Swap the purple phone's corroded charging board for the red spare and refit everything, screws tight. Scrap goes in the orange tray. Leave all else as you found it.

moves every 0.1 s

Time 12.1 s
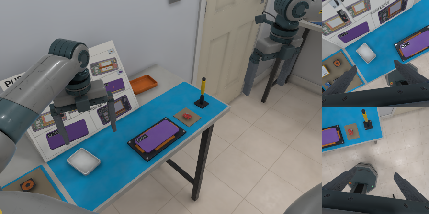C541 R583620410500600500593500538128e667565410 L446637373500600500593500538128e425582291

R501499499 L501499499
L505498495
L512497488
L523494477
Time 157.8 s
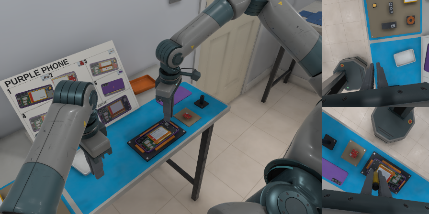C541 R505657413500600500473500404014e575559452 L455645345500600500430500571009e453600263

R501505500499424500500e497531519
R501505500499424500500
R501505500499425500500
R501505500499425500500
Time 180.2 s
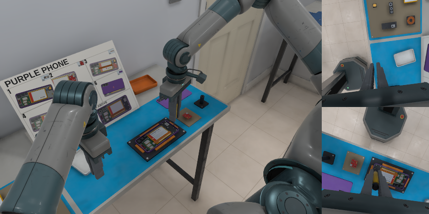C541 R511656412500600499434500424014e579552449 L455645345500600500430500571009e453600263

R501499500501574500500
R501499500501574500500
R501499500500574500500e495474463
R501499501500573500500
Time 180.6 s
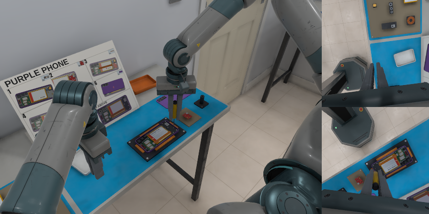C541 R511656412500600500400500504014e578542438 L455645345500600500430500571009e453600263

R502499500500572500500
R501501500500555500500
R501505500500531500500
R501506501500494500500
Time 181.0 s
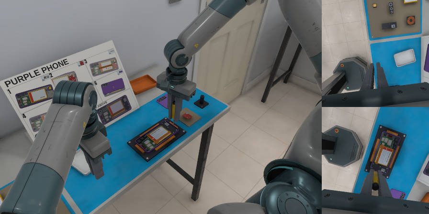C541 R511657412500600500419500559014e576536427 L455645344500600500430500571009e453600263

R502505501500461500500
R502505501500438500500
R502505501500428500500
R502505501500425500500
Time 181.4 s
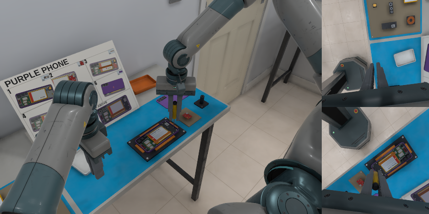C541 R511657412500600500400500494014e577541436 L455645345500600500430500571009e453600263

R501505501499425500500
R501505501499425500500
R501505500499425500500
R501505500499424501500e500533530
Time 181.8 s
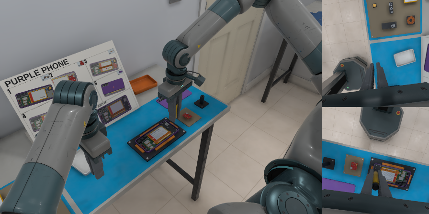C541 R511657412501600501442501418014e578551448 L455645345500600500430500571009e453600263

R501505500499424501500e499532527
R501505500499424500500e499532525
R501505500499425500500e498533523
R501505500499425500500e498533521
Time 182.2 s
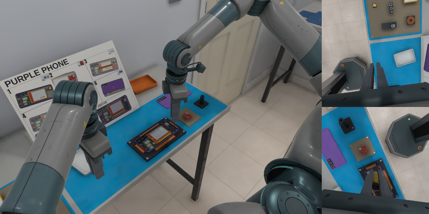C541 R511657413500600501528501404014e578560455 L455645345500600500430500571009e453600263

R501505500498425500500e499531519
R501505500498425500500e498530517
R501505500499425500500e498529515
R501505500499425500500e497530514
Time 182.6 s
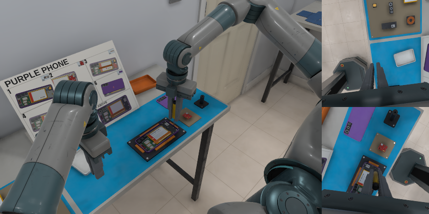C541 R511657413500600501592500462014e578568460 L455645345500600500430500571009e453600263

R501505500499426500500e497528512
R501505500499427500500e497527511
R501505500499428500500e497525509
R501505499499429500500e497524508
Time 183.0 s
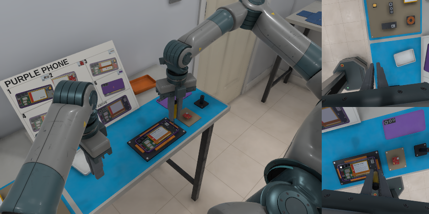C541 R511657413500600501589500546014e577575464 L455645345500600500430500571009e453600263

R501506499499429500500e497523507
R501506499499428500500
R501506499499428500500
R501506500499437500500
